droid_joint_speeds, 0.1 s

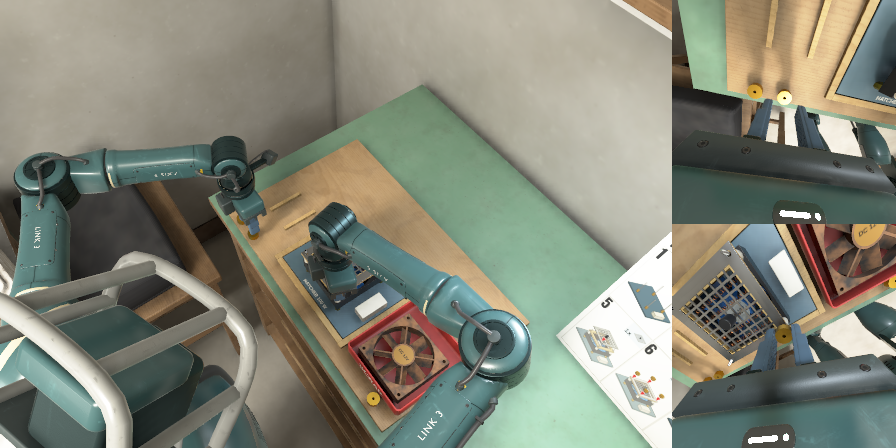R joints 101 17 -101 97 -80 81 123, 426 -12 911, 0 0 -100, -70 -71 0, 22. L joints 91 49 -96 98 -90 84 24, 482 234 875, 1 0 -100, -42 -91 0, 32. Torso joints 332. Base. Camera 39 -272 1854, 45 30 -84, 51 -86 -3

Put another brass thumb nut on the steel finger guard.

[0.06, 0.05, -0.06, 0.08, 0.01, -0.13, 1.65, 0.84, 0.00, 0.00, 0.00, 0.00, 0.00, 0.00, 0.01, 0.70, 0.000, 0.000, 0.000, 0.00]
